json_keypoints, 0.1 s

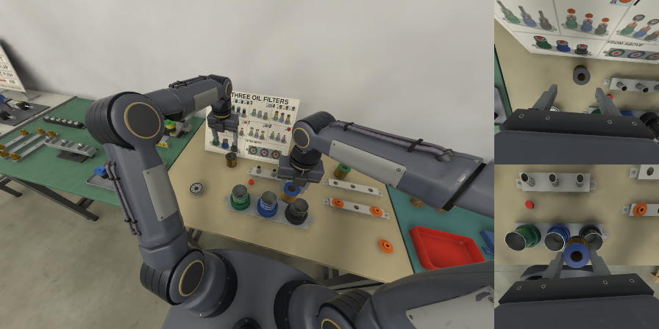R 347 -46 179, 0 0 -100, 10 -100 0, 51. L 533 240 152, 1 0 -100, -1 -100 0, 74. Base. Camera 47 20 621, 62 16 -77, 25 -97 0
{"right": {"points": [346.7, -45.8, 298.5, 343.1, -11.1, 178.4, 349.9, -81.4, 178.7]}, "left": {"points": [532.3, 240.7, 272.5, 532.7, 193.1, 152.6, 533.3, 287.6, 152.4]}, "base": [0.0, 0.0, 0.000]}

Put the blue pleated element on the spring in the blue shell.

{"right": {"points": [345.5, 0.6, 293.5, 342.3, 33.0, 173.6, 348.6, -31.5, 173.5]}, "left": {"points": [532.4, 241.0, 272.4, 532.7, 193.4, 152.5, 533.4, 287.9, 152.2]}, "base": [0.0, 0.1, 0.000]}
